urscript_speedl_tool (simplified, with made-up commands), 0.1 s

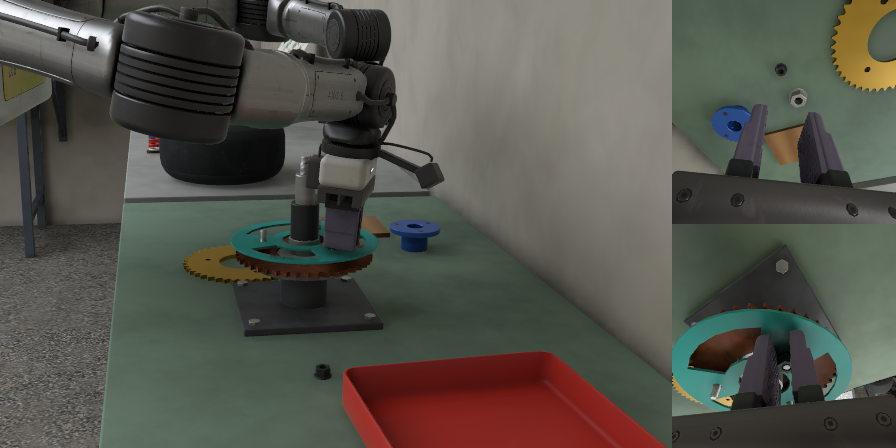R 15 308 1057, -7 100 2, -20 0 -98, 14. L 33 256 1288, 0 100 0, -95 0 32, 30. Base. Camera 418, 1 27 96, 100 -3 0

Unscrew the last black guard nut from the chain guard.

right: speedl(in_tool([-0.003, -0.016, 0.000, -0.08, -0.01, -1.10]), a=5)
right: rq_move(176)
left: speedl(in_tool([0.000, 0.000, 0.000, 0.00, 0.00, 0.00]), a=5)
left: rq_move(174)
set_base([0.000, 0.000, 0.00])
